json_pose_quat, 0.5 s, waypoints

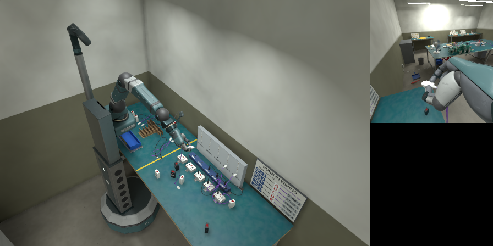R 103 -728 602, 50 -48 -72, -65 -76 5, 4, tips 19 33 108, 18 58 110, 6 45 63. Base. Camera -580 -1442 1617, 51 57 -65, 75 -66 1
{"arm": {"position": [0.103, -0.728, 0.602], "rotation": [0.151, 0.874, -0.313, 0.339], "gripper": 0.004, "thumb": [0.019, 0.033, 0.108], "index": [0.018, 0.058, 0.110], "middle": [0.006, 0.045, 0.063]}, "base": [0.000, 0.000, 0.000]}

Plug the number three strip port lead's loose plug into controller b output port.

{"arm": {"position": [0.124, -0.723, 0.494], "rotation": [0.145, 0.879, -0.299, 0.342], "gripper": 0.000, "thumb": [0.020, 0.059, 0.088], "index": [0.024, 0.032, 0.086]}}
